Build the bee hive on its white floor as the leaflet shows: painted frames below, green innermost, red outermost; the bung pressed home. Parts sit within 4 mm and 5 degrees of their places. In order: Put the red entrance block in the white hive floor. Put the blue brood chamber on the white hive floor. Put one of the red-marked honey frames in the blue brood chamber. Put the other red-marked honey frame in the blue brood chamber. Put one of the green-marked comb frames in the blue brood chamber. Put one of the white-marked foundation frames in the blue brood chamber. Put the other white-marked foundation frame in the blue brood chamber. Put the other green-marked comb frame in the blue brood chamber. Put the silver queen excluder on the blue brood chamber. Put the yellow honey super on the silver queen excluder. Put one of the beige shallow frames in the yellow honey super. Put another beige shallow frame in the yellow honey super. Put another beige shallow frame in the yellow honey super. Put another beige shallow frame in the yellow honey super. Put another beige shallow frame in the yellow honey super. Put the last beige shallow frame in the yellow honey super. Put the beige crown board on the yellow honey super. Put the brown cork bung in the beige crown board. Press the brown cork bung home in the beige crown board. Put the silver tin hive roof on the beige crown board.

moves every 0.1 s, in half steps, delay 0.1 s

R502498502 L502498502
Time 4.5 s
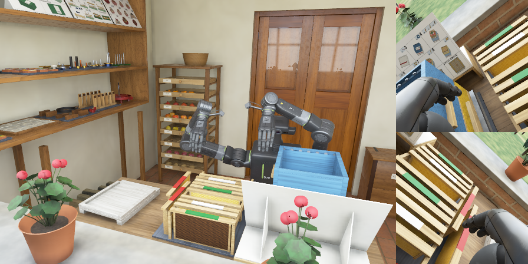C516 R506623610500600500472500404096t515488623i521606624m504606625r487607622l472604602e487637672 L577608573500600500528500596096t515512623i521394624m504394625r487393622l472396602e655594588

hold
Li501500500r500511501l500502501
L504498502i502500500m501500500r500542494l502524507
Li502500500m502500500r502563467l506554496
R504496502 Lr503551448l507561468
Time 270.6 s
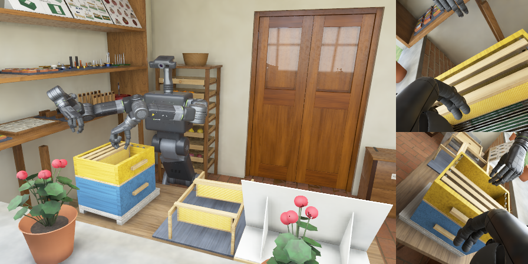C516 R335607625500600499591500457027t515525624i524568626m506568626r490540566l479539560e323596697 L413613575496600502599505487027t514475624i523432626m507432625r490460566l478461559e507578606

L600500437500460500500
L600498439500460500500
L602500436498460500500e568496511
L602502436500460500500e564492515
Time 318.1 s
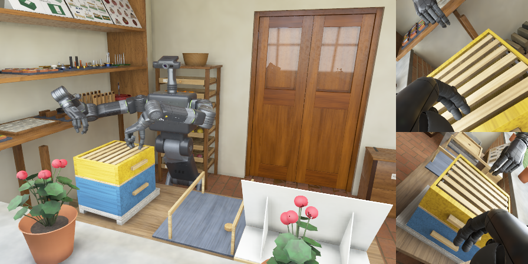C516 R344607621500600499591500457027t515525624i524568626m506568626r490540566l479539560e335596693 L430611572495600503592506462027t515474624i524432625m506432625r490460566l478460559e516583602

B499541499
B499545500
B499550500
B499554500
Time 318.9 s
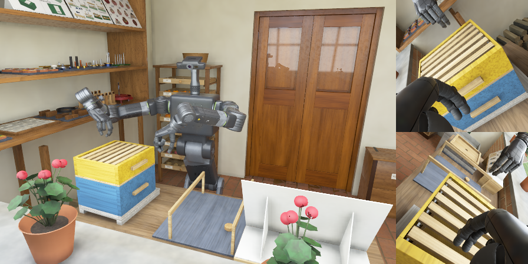C516 R384607608500600499590500457027t515525624i524568626m506568626r490540566l479539560e376596679 L469611559495600503592506462027t515474624i524432625m506432625r490460566l478460559e557583588

B499569499
B498572499
B498572499
B498575500
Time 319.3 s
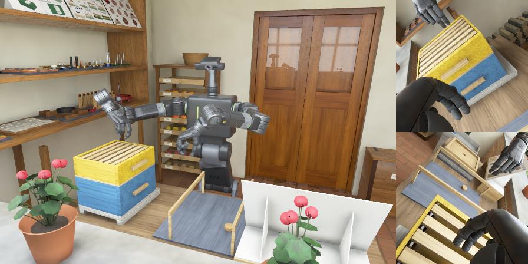C516 R412607599500600499590500457027t515525624i524568626m506568626r490540566l479539560e404596670 L496611549495600503592506462027t515474624i524432625m506432625r490460566l478460559e584582578

B499574500
B499576500
B499575499
B498574499
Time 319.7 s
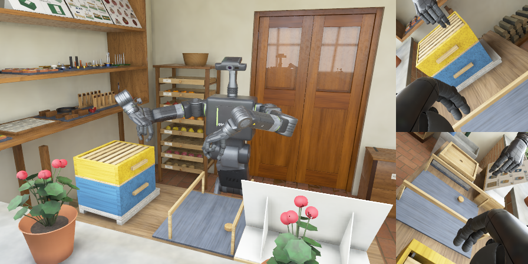C516 R441607589500600499590500457027t515525624i524568626m506568626r490540566l479539560e433596660 L526611539495600503592506462027t515474624i524432625m506432625r490460566l478460559e614582568

B498574499
B499572500
B499570500
B499569500
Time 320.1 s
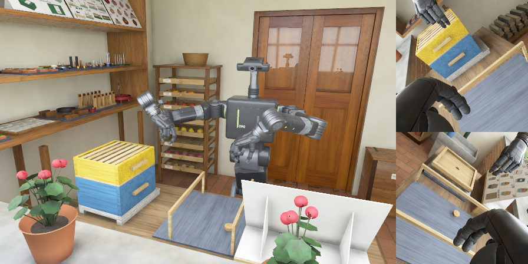C516 R470607579500600499590500457027t515525624i524568626m506568626r490540566l479539560e462596650 L555611530495600503592506461027t515474624i524432625m506432625r490460566l478460559e642582558

B498566499
B499563499
B499559500
B499557500
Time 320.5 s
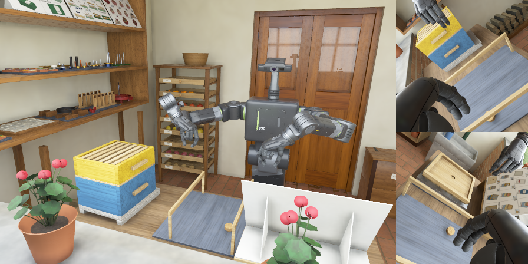C516 R496607570500600499590500457027t515525624i524568626m506568626r490540566l479539560e487596642 L581611520495600503592506461027t515474624i524432625m506432625r490460566l478460559e667582549

B499552500
B499549499
B499544500
B499539500
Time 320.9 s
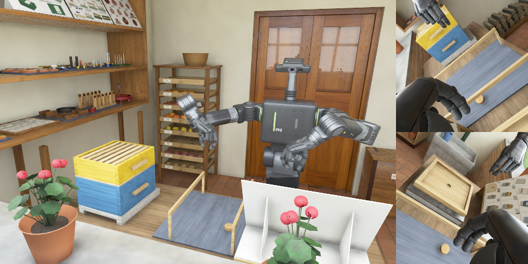C516 R516607563500600500590500457027t515525624i524568626m506568626r490540566l479539560e507596635 L601611513495600503592506461027t515474624i524432625m506432625r490460566l478460559e687582542

B499535500
B499531499
B500524500
B500519500
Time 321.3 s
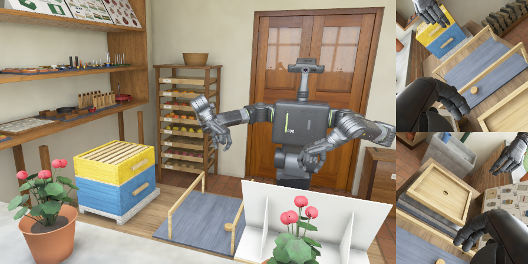C516 R530607559500600499590500457027t515525624i524568626m506568626r490540566l479539560e519596631 L614611509495600503592506461027t515474624i524432625m506432625r490460566l478460559e699582538

B500514500
B500509500
hold
hold
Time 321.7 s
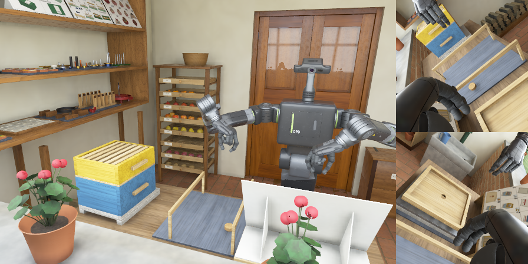C516 R535607557500600500590500457027t515525624i524568626m506568626r490540566l479539560e523596630 L619611507495600504592506461027t515474624i524432625m506432625r490460566l478460559e703582537

hold
hold
hold
hold
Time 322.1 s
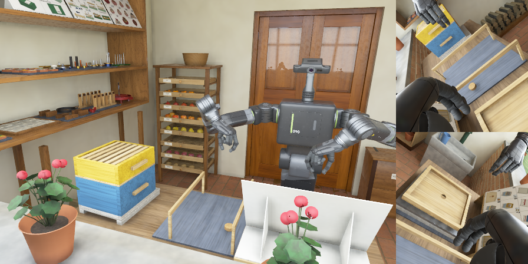C516 R534607557500600499590500457027t515525624i524568626m506568626r490540566l479539560e523596630 L618611507495600503592506461027t515474624i524432625m506432625r490460566l478460559e703582537

R514504500t500498500i499503500m500503500 L510508503t500503500i500497500m500496500
R522514500t500496500i499504500m500504500 L515520504t500504500i500496500
R538530496500498500500 L525542507500498498500
R555544492 L537560510498498498500
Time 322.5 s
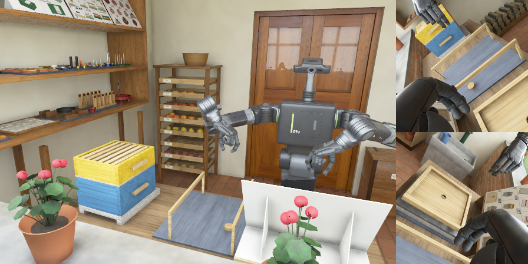C516 R536609557500600499590500457033t515523625i523571626m506571626r490540566l479539560e523598630 L620614508495600503592506461033t515477624i524429625m506429625r490460566l478460559e706585537

R575560490500496500500 L549582511498498498500
R585566489500496500500 L554590512498498498500e561544507
R589572488500494500500 L556596514500496498500e562544511
R585572489 L556596514500496496500e560542515
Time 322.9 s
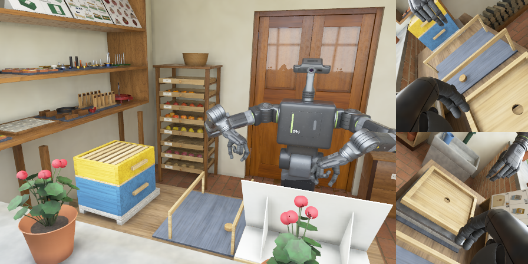C516 R550620555500600500591500459035t515522625i523572626m506572626r490540566l479539560e525606631 L629629510497600502593504463035t515478624i524429625m506429625r490460566l478460559e717593538

R587572490500496500500 L556598514498496496500e554544516
R585572491500496500500 L554598514e550542519
R587574488500496500500 L552596514498498498500
R587574488500496500500 L547592511498498498500
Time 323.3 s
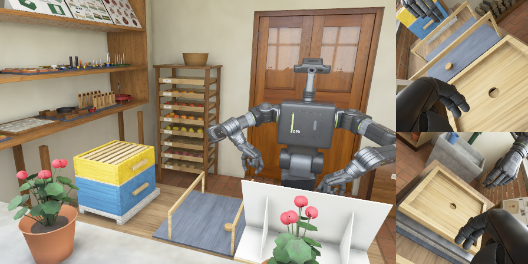C516 R566635553499600500592501462035t515522625i523572626m506572626r490540566l479539560e528613629 L639649512499600501594502465035t515478624i524429625m506429625r490460566l478460559e728602542

R587572488500496500500 L535576508
R585572489500496498500 L523562508500498498500
R581574489498496498500 L511538505
R572576492498496500500 L504522504
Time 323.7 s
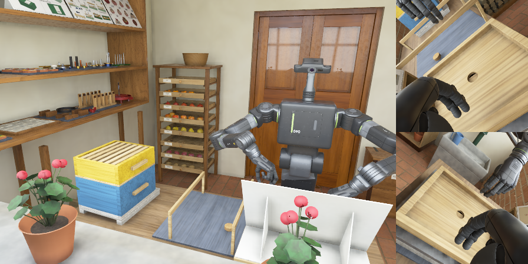C516 R583649550500600500593500464035t515522625i523572626m506572626r490540566l479539560e534622624 L645663513500600500594500466035t515478624i524429625m506429625r490460566l478460559e731607544

R556568494
R540558498500498500500 L500500502
R520540498
R508526501
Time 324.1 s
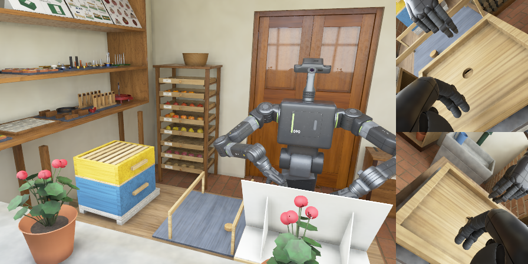C516 R593662549500600500594500466035t515522625i523572626m506572626r490540566l479539560e538628623 L646665513500600500594500466035t515478624i524429625m506429625r490460566l478460559e731608544

hold
hold
hold
hold
R500498502
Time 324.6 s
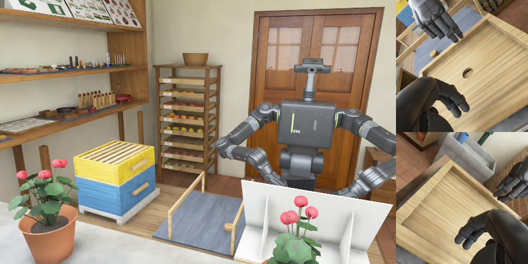C516 R594665548500600500594500466035t515522625i523572626m506572626r490540566l479539560e538628623 L646665513500600500594500466035t515478624i524429625m506429625r490460566l478460559e731608544

L498498502
L496498502
hold
hold
hold
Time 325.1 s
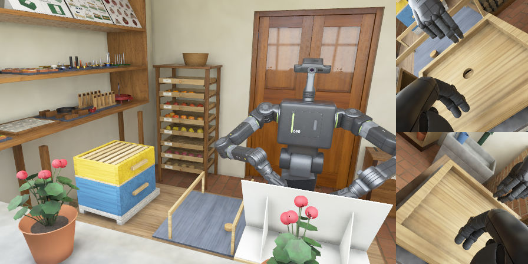C516 R593665548500600500594500466035t515522625i523572626m506572626r490540566l479539560e538628623 L645665513500600500594500466035t515478624i524429625m506429625r490460566l478460559e731608544

R498504502 L500502502
R496510502 L500510502
R494520503500498500500 L498518504
R496524502 L498524504
R498526502 L500526502
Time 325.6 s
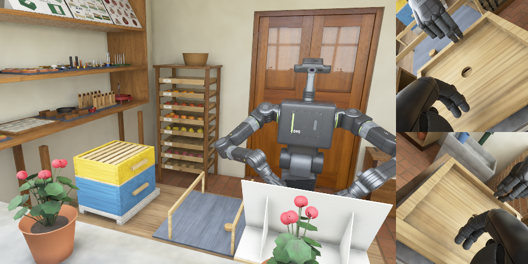C516 R593668549500600500594500467035t515522625i523572626m506572626r490540566l479539560e539629624 L645668514500600500594500466035t515478624i524429625m506429625r490460566l478460559e730609544

R500524502 L500526502
R500520502 L500520502
R500516502 L500514502e496502498
R500508502e498498500
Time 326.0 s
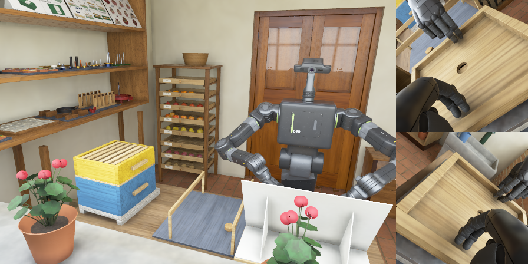C516 R592673549500600500594500467035t515522625i523572626m506572626r490540566l479539560e539631624 L645673514500600500594500466035t515478624i524429625m506429625r490460566l478460559e729611545

L500500502
hold
Ri501501500
hold
Rt500506500i500494500m500495500 Lt500494500i500505500m500505500
Ri500495500
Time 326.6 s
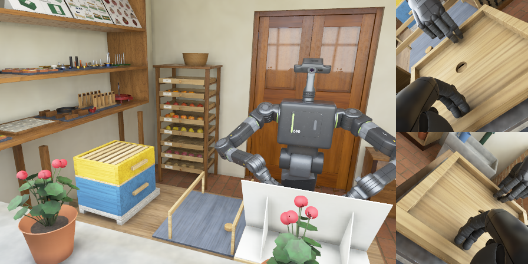C516 R593673548500600500594500467033t515523625i524571626m506571625r490540566l479539560e539630624 L645673514500600500594500466033t515477624i524429625m506429625r490460566l478460559e729611545

Ri500494500m500495500 Lt500494500i500505500m500505500
Rt500505500i500493500m500495500 Lt500495500i500505500m500505500
Rt500504500m500495500 Lt500496500i500505500m500505500
Rt500504500i500493500m500495500 Lt500496500i500506500m500505500
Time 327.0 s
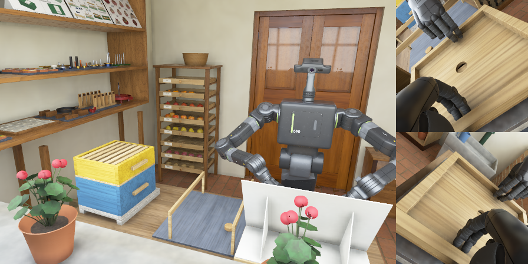C516 R593673548500600500594500467020t515529625i524565626m506563626r490540566l479539560e539630624 L645673514500600500594501466019t515470624i524435626m506437625r490460566l478460559e729611545

Rt500499500i500492499m500495500 Lt500496500i500506500m500505500
Ri500492499m500495500 Lt500500499i500506500m500501500
Ri500492499m500499499 Li499507500
Rt501515496i498493497m500495497r500500499l500500499 Lt500491498i499505498m500505498
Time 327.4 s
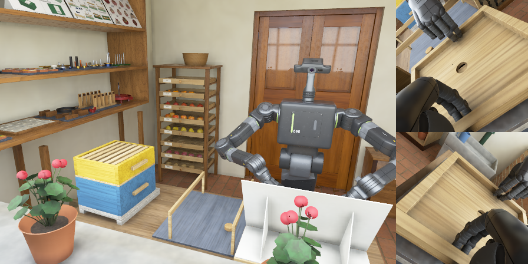C516 R593673548500600500594500467016t515527625i525558626m506559626r490540566l479539560e539630624 L644673514499600500594501466016t515470624i525439627m506438626r490460566l478460559e729611545

Rt503528490i497488495m500489494r500500497l500500497 Lt502478493i498511495m500511495r500500497l501500498
Rt504537484i496483492m499485492l501500497 Lt504467486i497516492m499516492
R498498502t504534485r500500497 L502498500t504466484i496518492m499517491r500500497l501500497
R500494502t504534485i496482492m499485492r500500497l501501497 L502494500t504467485i496518493r500500497
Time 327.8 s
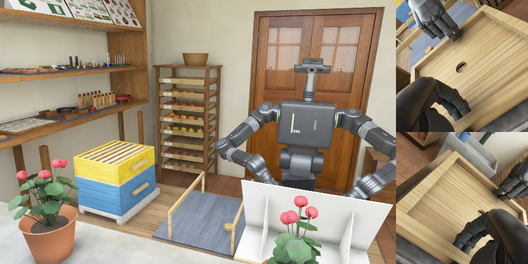C516 R593673548500600500594500467012t515531624i524558625m506558624r490540563l479539557e539630624 L645673514500600500594500466012t515467624i524440625m506440625r490460563l479460557e729611545

R500480502 L502480502r500500497l501500498
R500460502r500500497l500500498 L500460502r500500497l500500498
R498436504r500501497l500500498 L500434502r500500497l500500498
R500416504 L500414502
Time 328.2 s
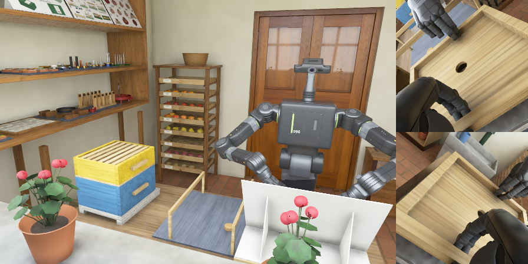C516 R593667548500600500594500467012t514531624i522558625m508558624r490540559l479539554e538628623 L645667514500600500594500466012t515467624i524440626m507440625r490460560l479460554e730608544

R500404504 L500402502r500499497l500499498
R500398502m497484492r500501498l500501498 L500398502e507452491
R500400502 L500398502
R500400502 L500400502r500499499l500499499
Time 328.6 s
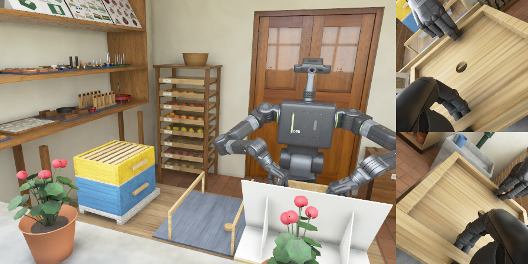C516 R593649549500600500594500467012t514532624i522558625m507558624r490541557l478540552e536622620 L645649514500600500594500466012t515466624i524440626m507440625r490459557l478459552e732600543

R500400502t505533485r499501499l500501499 L500400502
R500400502 L500400502
R500402502 L500400504r499499499l500499499
R500400502 L500400504e493452495
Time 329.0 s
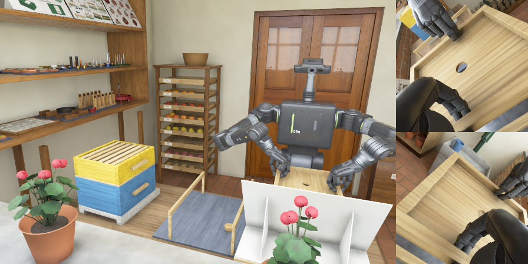C516 R593630548500600500594500467012t514532624i522558625m507558624r490542556l478541551e535614615 L645630514500600500594500466012t515467624i524440626m507440625r490458556l478458551e732593542

R500402500 L498402502
R498406498 L496406496
R486426483 L486424483
R472452463 L470450461
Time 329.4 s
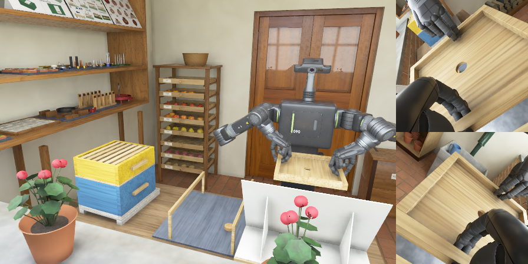C516 R592613547500600500594500467012t514531624i522558625m507558624r490542556l478541551e536605609 L644613512500600500594500466012t515467624i524440626m507440625r490458556l478458551e728585540

R455478443500502500500 L455478441
R448492431 L446492428500502500500
R451496435 L448496433
R462496450 L460496448498502500500
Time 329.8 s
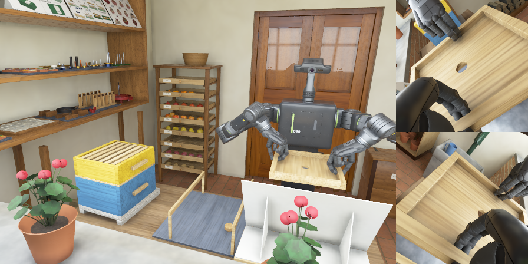C516 R583611535500600501594500466012t514531624i522558625m507558624r490542556l478541551e540600603 L635611499500600501594501465012t515467624i524440626m507440625r490458556l478458551e712582537

R477496470 L477494470
L491494489
hold
hold
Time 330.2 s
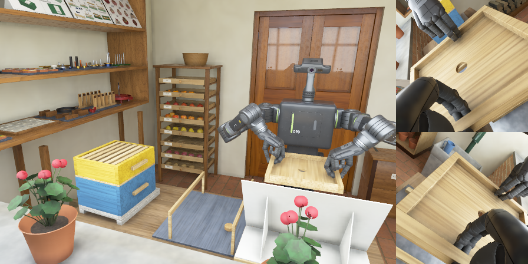C516 R580610531500600500594500466012t514531624i522558625m507558624r490542556l478541551e541599601 L631610495500600500594500465012t515467624i524440626m507440625r490458556l478458551e705581537

hold
R500498500500502500500
B500497500
B500493500
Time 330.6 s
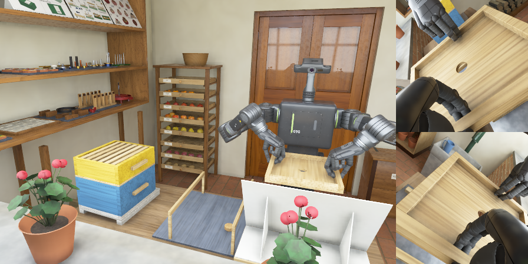C516 R580611530500600500594500465012t514531624i522558625m507558624r490542556l478541551e541599601 L631610495500600500594500465012t515467624i524440626m507440625r490458556l478458551e704581537

B501488499
R497496506 B501484499
L495496507 B501478499
B501474499
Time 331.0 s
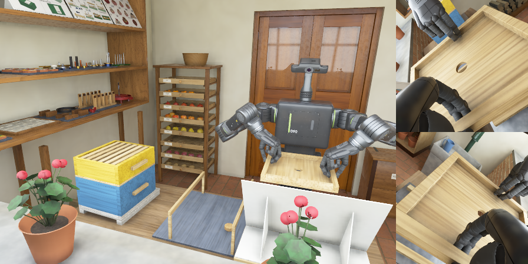C516 R574610532500600500594500465012t514531624i522558625m507558624r490542556l478541551e535599604 L625610497499600500594501465012t515467624i524440626m507440625r490458556l478458551e698581539

B502469499
B502465498
B502460498
B502457498
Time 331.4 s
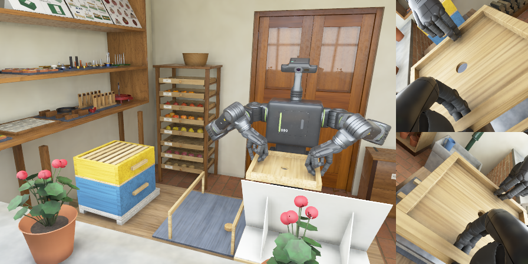C516 R559610537500600500594500465012t514531624i522558625m507558624r490542556l478541551e521599609 L611611501500600500593501464012t515467624i524440626m507440625r490458556l478458551e684581543

B503453498
B503449498
B503446498
Ri499483493r500501499 B503443498
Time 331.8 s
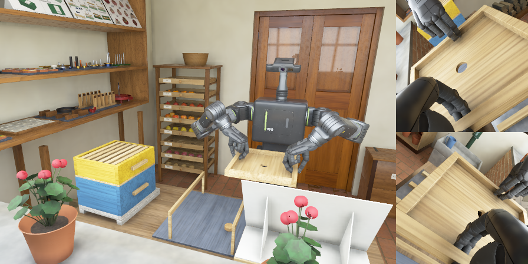C516 R539610544500600500593500464012t514531624i522558625m507558624r490542556l478541551e501599615 L590611508500600500593500464012t515467624i524440626m507440625r490458556l478458551e663581549

B503440497
B503438497
Rt503534485i497486494 B504435497
B504433497
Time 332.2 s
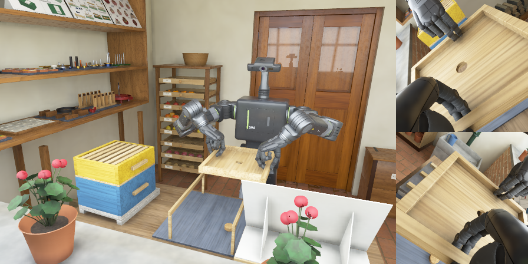C516 R513610553500600500593500463012t515531624i525558625m507558624r490543556l478541551e475599624 L564610516500600500593500463012t515467624i524440626m507440625r490458556l478458551e638581557

B504432497
B504430497
B504430497
Lt505467485r500499500 B503430497
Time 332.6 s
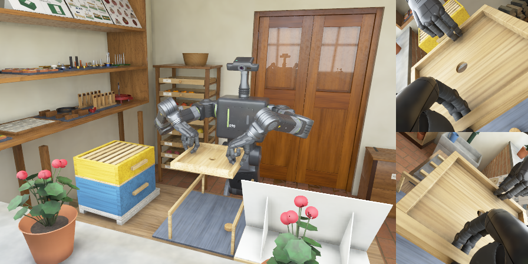C516 R484610562500600500593500462012t515531624i525558625m507558624r490543556l478541551e448599635 L535611525500600500593500462012t515467624i524440626m507440625r490458556l478458551e609581565

B503430497
B504429497
B504430497
B504431497
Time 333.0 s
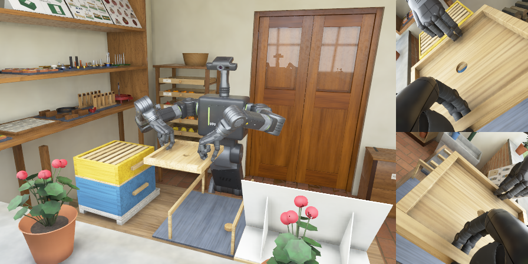C516 R455610573500600500592500462012t515531624i525558625m507558624r490543556l478541551e419599645 L505610536500600500592500461012t515467624i524440626m507440625r490457556l478458551e580581574

B503432497
B503433497
B503434497
B504438497
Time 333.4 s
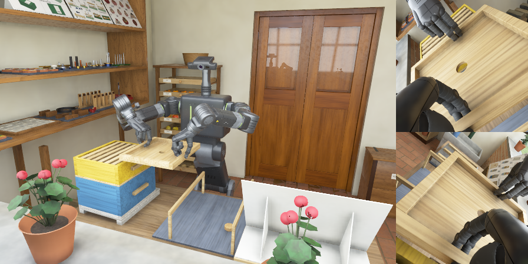C516 R428610583500600500592500461012t515531624i525558625m507558624r490543556l478541551e393599656 L478610545500600500592500461012t515467624i524440626m507440625r490457556l478458551e553581583

Rt504534485 B504439497
B503444498
B503445498
B503450498
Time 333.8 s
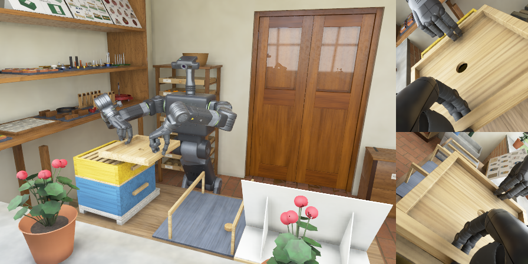C516 R404611592500600500592500460012t515531624i525558625m507558624r490543556l478541551e370599665 L453611554500600500592500460012t515467624i524440626m507440625r490457556l478458551e530581591

B503452498
B502456498
B502461498
B502465498
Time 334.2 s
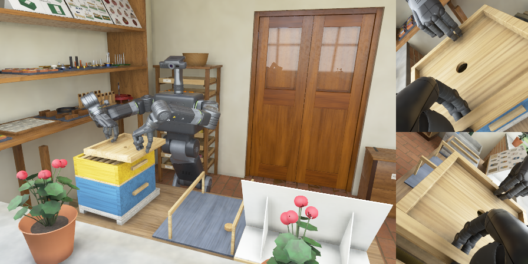C516 R386611599500600500591500460012t515531624i525558625m507558624r490543556l478541551e352599672 L435610560500600500591500459012t515467624i524440626m507440625r490457556l478458551e511581598

B501469499
B501474499
B501479499
B501484499
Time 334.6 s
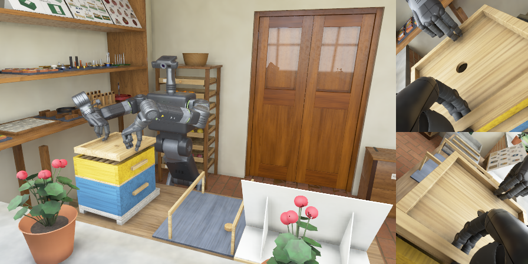C516 R375610603500600500591500459012t515531624i525558625m507558624r490543556l478541551e341599676 L424610565500600500591500459012t515467624i524440626m507440625r490457556l478458551e501581601

B501488500
B500493500
hold
Rt505534485i496485494
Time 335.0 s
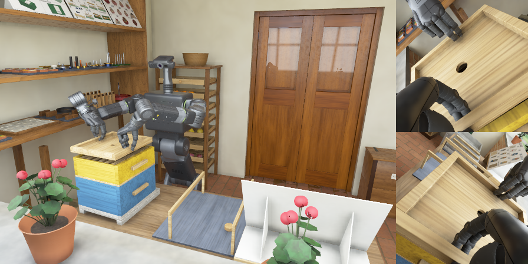C516 R372611604500600500591500459012t515531624i525558625m507558624r490543556l478541551e338599678 L421611566500600500591500459012t515467624i524440626m507440625r490457556l478458551e497581603

hold
hold
hold
hold
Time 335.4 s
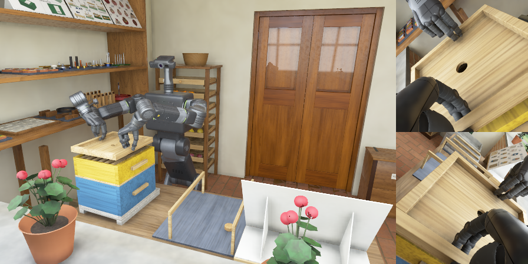C516 R372610604500600500591500459012t515531624i525558625m507558624r490543556l478541551e338599678 L421610566500600500591500459012t515467624i524440626m507440625r490457556l478458551e497581603

hold
hold
hold
R504500502 L504500502
R506504501 L506506501
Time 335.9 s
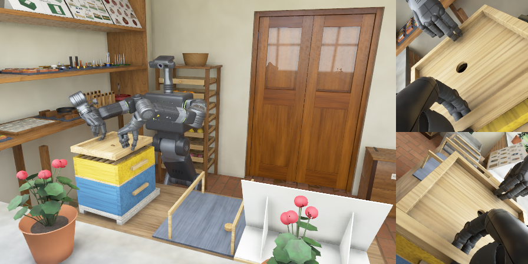C516 R372610604500600500591500459012t515531624i525558625m507558624r490543556l478541551e338599678 L421610566500600500591500459012t515467624i524440626m507440625r490457556l478458551e497581603

R508512501 L508512501
R510514501 L510516499
R510516501500502500500 L508516499500502500500
R508514501 L506514501
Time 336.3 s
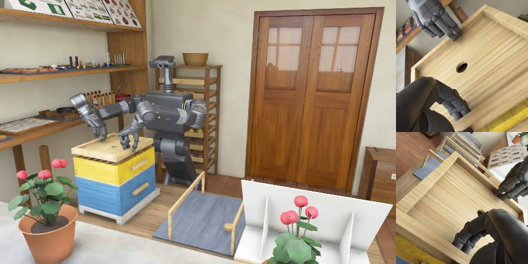C516 R373613604500600500591500459012t515531624i525558625m507558624r490543556l478541551e338601678 L422614565500600500591500459012t515467624i524440626m507440625r490457556l478458551e499583603

R504514504 L504512504
R502510504 L502510504
R500508504 L500508502
R500504502 L500506502
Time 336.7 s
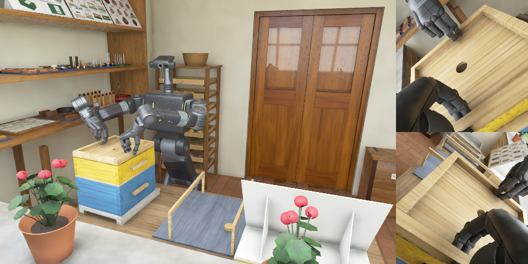C516 R374616604500600500591500459012t515531624i525558625m507558624r490543556l478541551e338603679 L423616565500600500591500458012t515467624i524440626m507440625r490457556l478458551e499585603

R500502502
hold
hold
R502502502t504526490i497488496m498488495 Lt504475490i498513495m498513494
